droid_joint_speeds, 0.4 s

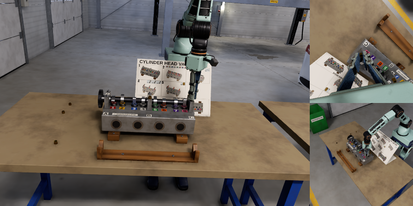R joints -7 42 -17 87 15 53 111, 588 -40 1002, 0 1 -100, 81 -59 0, 12. Torso joints 447. Base. Camera 1587 -289 1387, -92 8 -39, 5 100 7

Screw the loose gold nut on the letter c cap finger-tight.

[-0.29, 0.09, -0.45, 0.00, 0.38, 0.07, 1.88, 0.95, 0.002, 0.000, 0.000, 0.000]
